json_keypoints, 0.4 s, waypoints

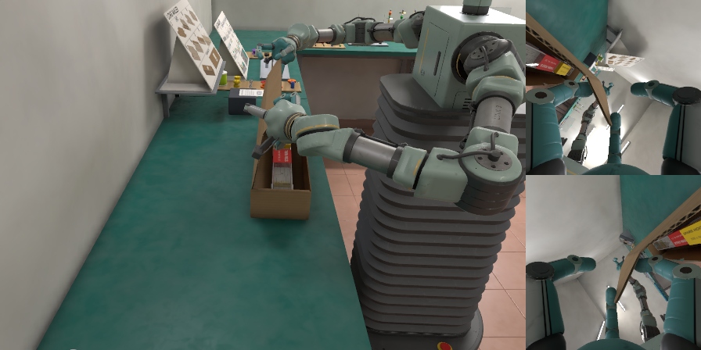R 539 -210 1075, 42 89 -18, -85 32 -42, 57, tips 0 -36 137, 31 22 137, -32 14 137. L 537 226 1076, 43 -89 -18, 85 32 42, 57, tips 0 35 137, 31 -22 137, -32 -15 137. Base. Camera 517 1128 1436, 2 -86 -50, -100 -4 2
{"right": {"points": [488.5, -317.0, 1096.9, 571.6, -222.5, 1091.0, 506.3, -198.2, 1059.1], "thumb": [0.0, -35.6, 136.7], "index": [31.3, 22.1, 136.7], "middle": [-31.9, 14.4, 136.9]}, "left": {"points": [485.7, 332.6, 1097.5, 569.5, 238.8, 1091.5, 504.5, 214.0, 1059.6], "thumb": [0.0, 35.3, 136.8], "index": [31.5, -22.0, 136.9], "middle": [-32.0, -14.6, 136.9]}, "base": [0.0, 0.0, 0.000]}

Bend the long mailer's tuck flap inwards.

{"right": {"points": [449.4, -316.6, 1049.4, 519.4, -221.8, 1093.2, 486.7, -198.1, 1030.2], "thumb": [0.0, -35.9, 137.4], "index": [30.6, 13.2, 136.8], "middle": [-29.8, 21.4, 136.9]}, "left": {"points": [446.2, 332.1, 1049.2, 516.4, 237.8, 1093.2, 484.3, 213.8, 1031.5], "thumb": [0.0, 34.7, 137.1], "index": [29.6, -13.4, 136.4], "middle": [-29.7, -21.2, 136.6]}}
